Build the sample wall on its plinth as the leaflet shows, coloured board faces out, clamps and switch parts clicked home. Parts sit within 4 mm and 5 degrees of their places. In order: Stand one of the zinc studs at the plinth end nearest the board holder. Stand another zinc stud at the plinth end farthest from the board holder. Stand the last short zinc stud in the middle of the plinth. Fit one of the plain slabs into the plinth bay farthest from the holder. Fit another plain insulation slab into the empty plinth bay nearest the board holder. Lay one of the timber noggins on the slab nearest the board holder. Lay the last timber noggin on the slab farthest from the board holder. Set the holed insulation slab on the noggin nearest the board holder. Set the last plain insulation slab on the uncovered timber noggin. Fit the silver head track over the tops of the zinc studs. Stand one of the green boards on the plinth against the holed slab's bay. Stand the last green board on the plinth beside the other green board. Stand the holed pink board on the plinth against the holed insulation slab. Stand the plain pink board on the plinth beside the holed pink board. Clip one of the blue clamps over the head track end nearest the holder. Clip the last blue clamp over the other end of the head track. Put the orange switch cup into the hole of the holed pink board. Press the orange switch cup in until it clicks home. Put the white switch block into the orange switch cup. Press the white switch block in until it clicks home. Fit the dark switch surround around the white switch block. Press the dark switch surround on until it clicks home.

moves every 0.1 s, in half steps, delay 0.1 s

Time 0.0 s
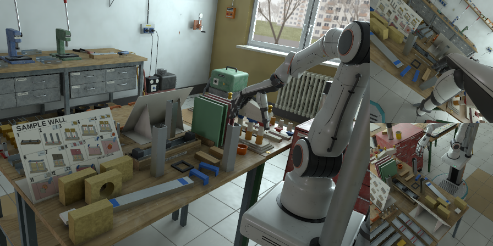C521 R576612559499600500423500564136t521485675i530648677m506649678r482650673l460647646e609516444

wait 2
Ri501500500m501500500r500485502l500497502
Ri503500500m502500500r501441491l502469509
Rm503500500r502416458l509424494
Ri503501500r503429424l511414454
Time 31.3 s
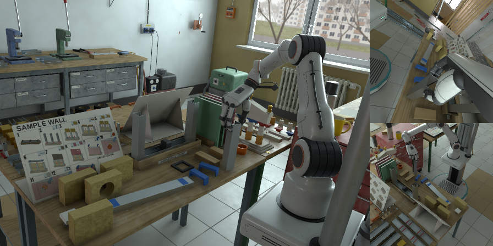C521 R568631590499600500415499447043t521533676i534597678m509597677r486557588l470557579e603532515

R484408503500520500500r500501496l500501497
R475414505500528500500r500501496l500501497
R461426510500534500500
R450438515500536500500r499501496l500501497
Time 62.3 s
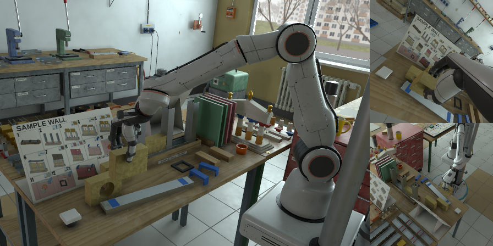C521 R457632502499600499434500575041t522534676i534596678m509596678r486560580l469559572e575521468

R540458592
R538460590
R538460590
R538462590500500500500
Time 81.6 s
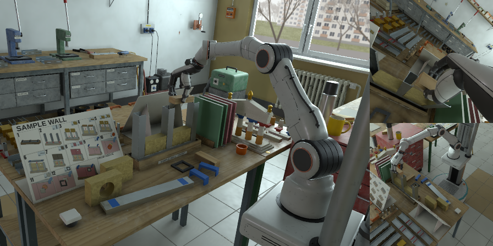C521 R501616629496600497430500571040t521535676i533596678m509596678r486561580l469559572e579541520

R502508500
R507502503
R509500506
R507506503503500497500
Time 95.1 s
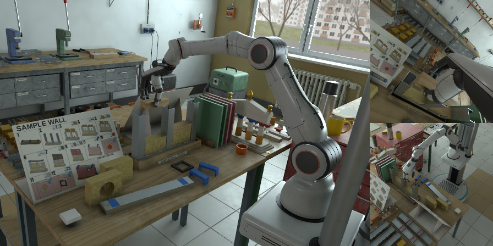C521 R470614597500600500429500571040t521535676i534597678m509597677r485561579l469559572e568535504

hold
R503508497505500497500
R503518495510502492500
R501522494510502492500
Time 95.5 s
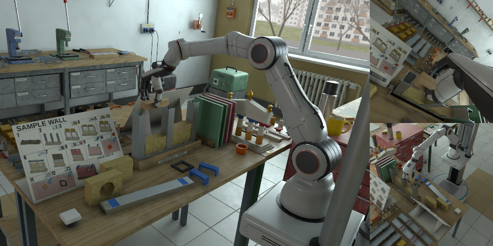C521 R470615597502600502429500571040t521535676i534597678m509597677r485561579l469559572e568535504

R501518496507500494500
R502512498
R500508498502500498500
R496504493
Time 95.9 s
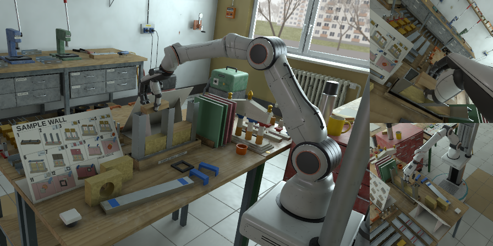C521 R470619597505600506430499571040t521535676i534597678m509597677r485561579l469559572e567535502

R494502489
R497504495497500505500
R502510502493500508500
R509520506493500508500
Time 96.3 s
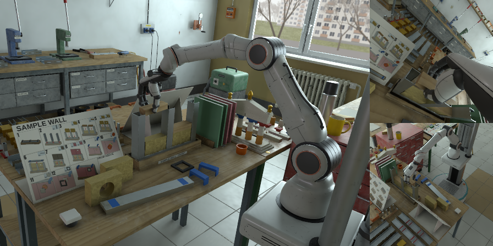C521 R469621596504600505430499571040t521535676i534597678m509597677r485561579l469559572e567535502

R509528506493500508500
R509538504
R506548501498500502500
R502558500
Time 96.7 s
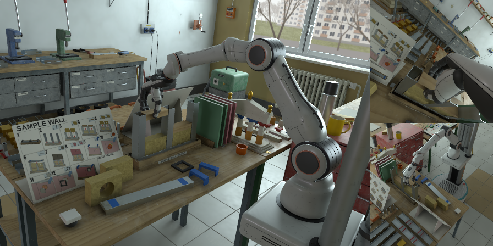C521 R470628597500600501430499571040t521535676i534597678m509597677r485561579l469559572e567536505

R502570500
R502570500
R503566497
R502554500
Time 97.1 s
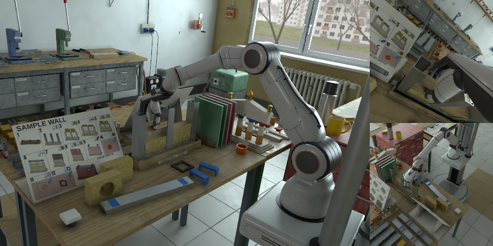C521 R470644597500600501430500571040t521535676i534597678m509597677r485561579l469559572e565540507

R502546500
R502532500
R503522497
R502510498
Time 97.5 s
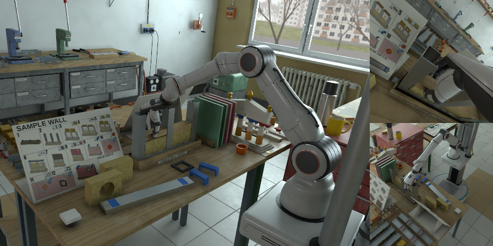C521 R470653597500600501430500571040t521535676i534597678m509597677r485561579l469559572e562543510

hold
hold
R502500500
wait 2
Rt501515497i499492498m500493498
Rt500501500i500499500m500499500l500500501
Rt500499500i500501500m500501500l500500501
Rt500499500i500502500m500502500l501500500
Rt500499500i500502500m500502500l501500500
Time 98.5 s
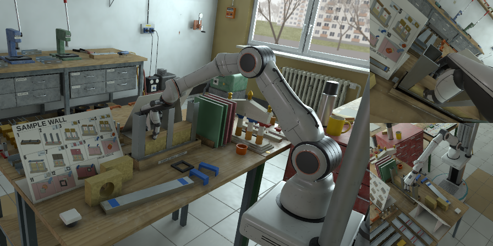C521 R470654597500600501430499571044t521533677i534598678m509598678r485561580l468559573e562544510

Rt500498500i500503500m500503500
Rt500492500i500508500m500508500r501497504l501498503
Rt500492500i500508500m500508500r501496505l501497505
Ri500506500r500498509l501498508
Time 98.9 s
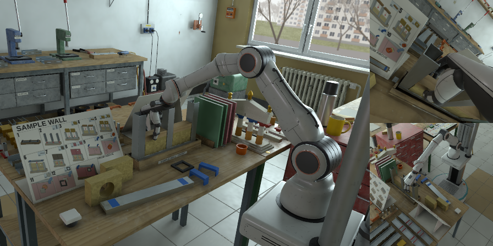C521 R470654597500600501430499571054t521528677i534604678m509604678r486559582l469558574e562544510

Rr500499506l501499505
Rm500501500
Rr500500503l500500502
Rr500500503l500500502
Rr500500503l500500502
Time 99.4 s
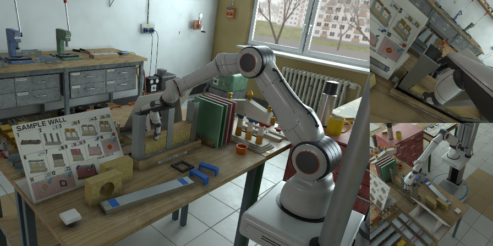C521 R470654597500600501430499571062t521524677i534608678m509608678r486557590l469556581e562544510

Rr500500503l501500502
Rl501500502
hold
R502480500
R502448500
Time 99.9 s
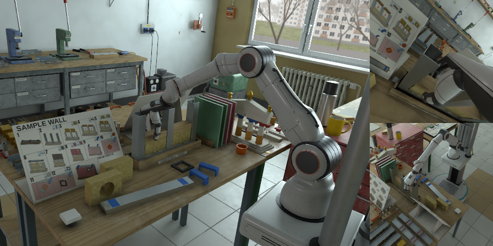C521 R470654597500600501430499571063t521524677i534608678m509608678r486557593l470556584e562544510

R502414500
R502398498
R500390498
R500390498
